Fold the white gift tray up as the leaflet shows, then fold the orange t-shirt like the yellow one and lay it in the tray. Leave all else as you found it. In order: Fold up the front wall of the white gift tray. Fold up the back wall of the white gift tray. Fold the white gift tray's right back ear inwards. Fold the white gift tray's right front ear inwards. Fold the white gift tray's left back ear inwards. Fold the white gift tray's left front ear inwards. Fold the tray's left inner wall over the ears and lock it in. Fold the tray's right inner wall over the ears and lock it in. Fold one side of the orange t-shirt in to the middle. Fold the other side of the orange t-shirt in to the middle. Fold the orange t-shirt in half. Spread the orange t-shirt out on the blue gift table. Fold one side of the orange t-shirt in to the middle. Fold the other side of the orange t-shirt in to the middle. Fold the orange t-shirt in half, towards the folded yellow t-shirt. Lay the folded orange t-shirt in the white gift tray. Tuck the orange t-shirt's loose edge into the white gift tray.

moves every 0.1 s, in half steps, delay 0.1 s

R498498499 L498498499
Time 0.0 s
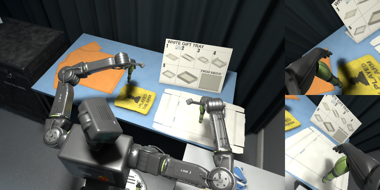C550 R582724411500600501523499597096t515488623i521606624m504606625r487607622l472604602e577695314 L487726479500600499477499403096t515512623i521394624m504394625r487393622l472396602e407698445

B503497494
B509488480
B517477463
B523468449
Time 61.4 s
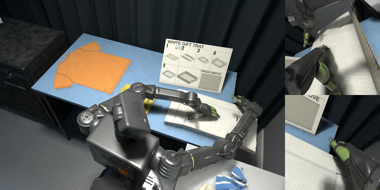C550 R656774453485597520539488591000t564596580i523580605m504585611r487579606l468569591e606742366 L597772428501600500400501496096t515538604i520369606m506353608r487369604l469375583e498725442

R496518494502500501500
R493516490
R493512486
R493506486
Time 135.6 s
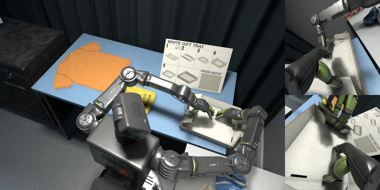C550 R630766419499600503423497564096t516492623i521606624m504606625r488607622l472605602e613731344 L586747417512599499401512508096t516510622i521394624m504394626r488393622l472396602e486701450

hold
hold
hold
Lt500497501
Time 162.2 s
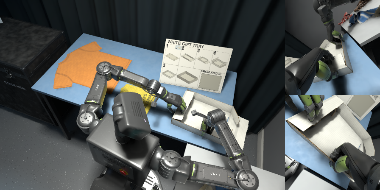C550 R590762400487593467530536588000t513540622i522555624m504553624r488549620l473554610e612725324 L555752428526596493407526524038t515478624i521422625m504428625r488428622l472425609e450711468

L497512501501498503500
L497514501i500505500
L498514499500498504500i500505500
Lt500496499i500501500m500501500
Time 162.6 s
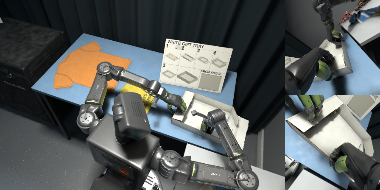C550 R590762400487593467530536588000t513540622i522555624m504553624r488549620l473554610e612725324 L555753428525597494406526523036t515478625i521425625m504429625r488428622l472426609e451711468

Rt505526488m500497499 L497510501t500500499i500503500m500500501
L497510501501500503500t500501500i499504500
hold
hold
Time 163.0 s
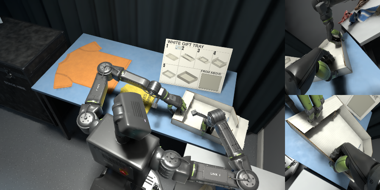C550 R590762400487593467530536588000t513540623i522555624m504553624r488549620l473554610e612725324 L556754428525597494406525523034t515478624i521428626m504429625r488428622l472426609e451711468

Li500503499
R497498501500500500500 Lm500499501
hold
Rt506526488
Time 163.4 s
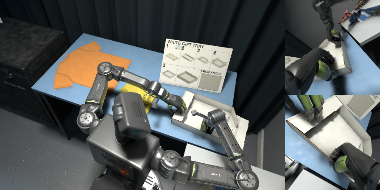C550 R590762400487594467530535589000t514540623i522555625m504553624r488549620l473554610e612725324 L556754428525597494406525523033t515478624i521430625m504429625r488428622l472426609e451711468

hold
Rt505522490i498486494 Li500500501
Rt502510497i499494498m500499500r500499499 Lm500498501
Rt500499500i500501500m500501500r500501500l500501500 Li500499500
Rt500497500i501503500m500503500r500503500l500503500
Rt500496500i501505500m500505500r500505500l500505500
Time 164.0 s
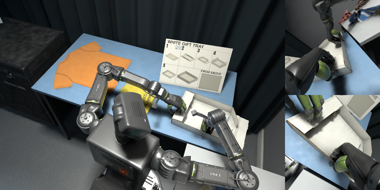C550 R590762400487594467530535589001t514538623i521555625m504554624r488550620l473554610e612725324 L555754428525597494406525523034t515478624i521430626m504429625r488428622l472426609e451711468

Rt501485500i501515500m500514500r500514501l500519500
R500498500t501484501i500516501m500514501r500519502l500518500 Li501499500
Ri499511500m500513501
Ri499504500r499510501l500505499
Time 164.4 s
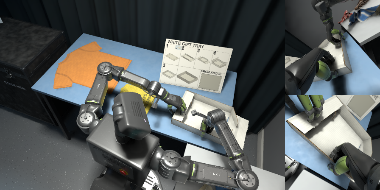C550 R590762400487593467530536588027t514526623i522569625m504566624r488563621l472570610e612725324 L555754428525597494406525523034t515478624i521429625m504428625r488428622l472426609e451711468

hold
Li499500500
Rr500501500l500501500
hold
R497492501
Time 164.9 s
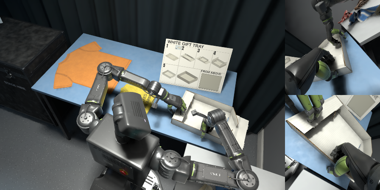C550 R590762400487593467530536588038t514520624i521573625m504573625r487573622l472575609e612725324 L555754428524597494406525523034t515478624i521429625m504428625r488428622l472426609e451711468

R497482501
R497466501498500499500 Lm500499502
R497454501
R497452501
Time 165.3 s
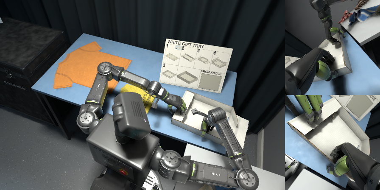C550 R590758400487593466530536588038t514520624i521573625m504573625r488573622l472576609e612725325 L555754428524597494406525523034t515478624i521429625m504429625r488428622l472426609e451711468

R499456502
R514462518508502497500
R531468539518502495500
R545476559526502492500
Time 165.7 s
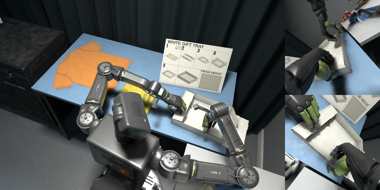C550 R591749402488594469531534589038t514520624i521573625m504573625r488573622l472576609e613723328 L555754428525597494406525523034t515478624i521429625m504429626r488428622l472426609e451711468

R555484572530504488500
R557492577530504488500 Lm500498501
R554496578527502489500
R550498577527502489500e501508521
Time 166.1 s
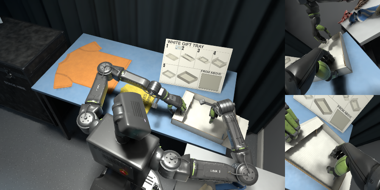C550 R603745417494599489535513593038t514520624i521573625m504573625r488574622l472576609e613724332 L556754428525597494406525523034t515478624i521429625m504429626r488428622l472426609e451711468

R550500577527502489500e501504521
R547500573525502490500 Lm500498501
R545500570522502490500
R542510566522500490500
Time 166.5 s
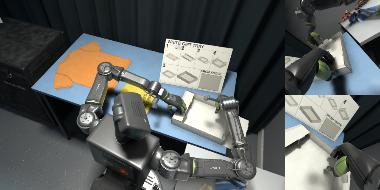C550 R615745434501600507536493593038t514520624i521573625m504573625r488574622l472576609e613726337 L555754428525597494406525523034t515478624i521429625m504429625r488428622l472426609e451711468

R539520563522500490500
R529532547517500492500
R517538530511500494500
R507540514509500495500
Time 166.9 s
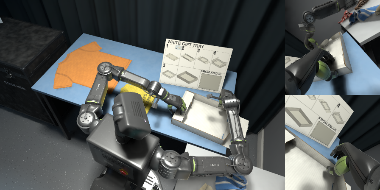C550 R623749448507598521536478591038t514520624i521573625m504573625r488574622l472576609e613730343 L556754428524597494406525523034t515478624i521429625m504429625r488428622l472426609e451711468

R500536504
R498534499503500499500
R497532496
R497524496
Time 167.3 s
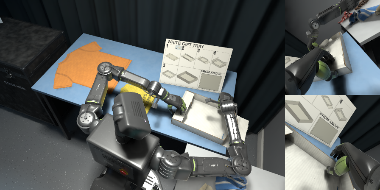C550 R625758450509596525535474590038t514520624i521573625m504573625r488574622l472576609e613733341 L555754428524597494406525523034t515478624i521429625m504429625r488428622l472426609e451711468

R496514498
R496508498 Lm499498501
hold
hold
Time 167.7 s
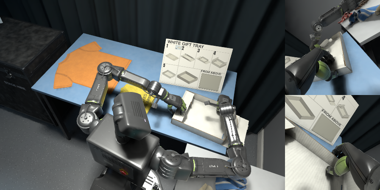C550 R625762449509596525535473590038t514520624i521573625m504573625r488574622l472576609e613735340 L555754428524597494406525523034t515478624i521429625m504429625r488428622l472426609e451711468

hold
Rt501504500i500496500m500496500r500495500l500495500 L496504503m500498501
hold
Rt500504500i500496500m500496500r500495500l500495500
Rt500503500i500496500m500496500r500495500l500495500
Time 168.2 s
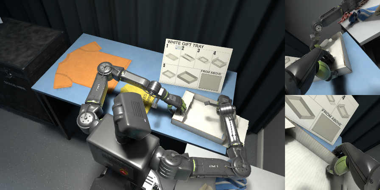C550 R625762449509596525535473590031t515524624i521569625m504570625r488569622l472572609e613735340 L555754428524597494406525523034t515478624i521429625m504428625r488428622l472426609e451711468

Rt500503500i500496500m500496500r500495500l500495500
Rt500503500i500496500m500496500r500495500l500495500
Rt500503500i500496500m500496500r500495500l500495500
Rt500503500i500496500m500496500r500495500l500495500
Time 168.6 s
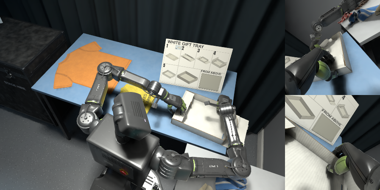C550 R625762449509596525535473590023t515527624i521565625m504565625r488563622l472566609e613735340 L555754428524597494406525523035t515478624i521429625m504428625r488428622l472426609e451711468

Rt500503500i500496500m500496500r500495500l501495500
Rt500498500i500496500m500496500r500495500l501495500
Ri500496500m500496500r500495500l500495500
Ri500496500m500496500r500495500l500495500 Lm500499501
